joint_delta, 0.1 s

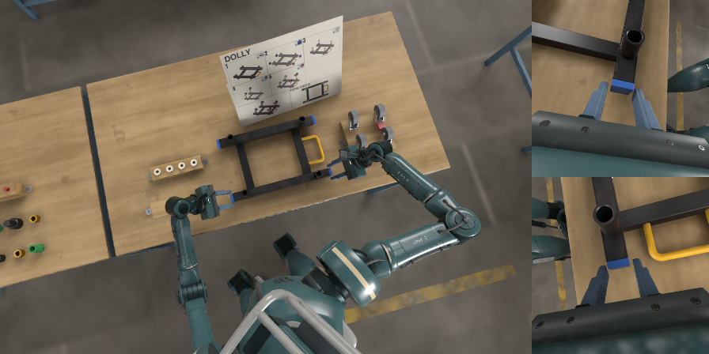R joints 89 113 -108 111 -61 63 -81, 277 -439 890, 22 51 -83, 91 -40 -1, 38. L joints 38 -2 -30 80 64 -100 113, 436 -79 887, -28 -66 -70, -92 40 -1, 38. Torso joints 386. Base. Camera 262 -113 1990, 14 -11 -98, -63 -78 0

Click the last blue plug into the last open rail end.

R501503503500503503500505 L500502502503501498502505 B500500500
